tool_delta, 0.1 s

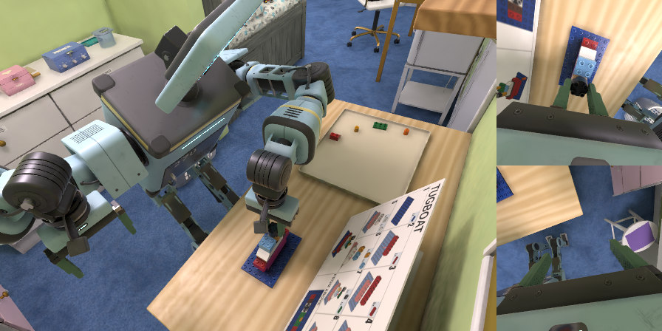R -346 494 277, 0 100 0, -66 0 -75, 110. L -3 609 373, 0 100 -1, -86 0 50, 30. Base. Camera 718, -8 71 70, 99 11 0

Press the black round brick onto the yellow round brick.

R500500500 L500500500500500500470 B500500500
